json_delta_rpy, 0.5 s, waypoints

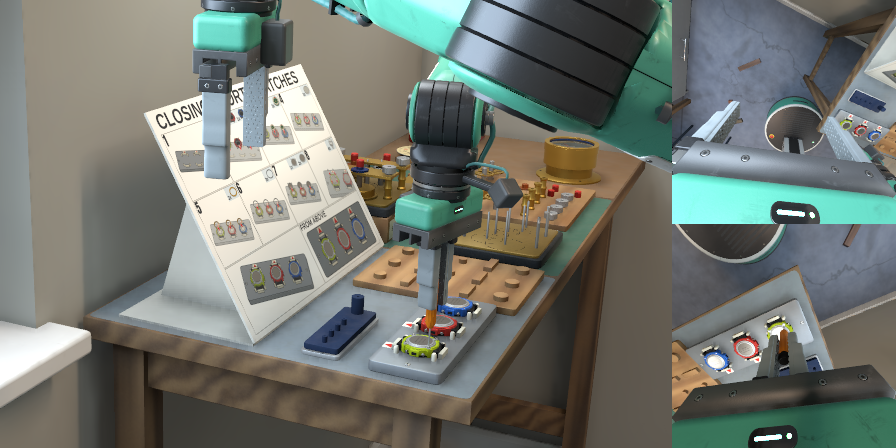R 468 -37 92, 0 0 -100, 45 89 0, 11. L 629 218 308, 0 0 -100, 0 -100 0, 110. Base. Camera 373 1141 545, 17 -94 -30, -98 -19 4

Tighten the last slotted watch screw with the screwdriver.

{"right": {"position": {"x": 0.0, "y": 0.0, "z": 4.0}, "rotation": {"roll": 0.0, "pitch": 0.2, "yaw": 8.5}, "grip": 0.00}, "left": {"position": {"x": 0.5, "y": -0.4, "z": 0.5}, "rotation": {"roll": 0.0, "pitch": -0.1, "yaw": 0.0}}, "base": {"forward": 0.4, "left": 0.1, "turn_left": 0.0}}
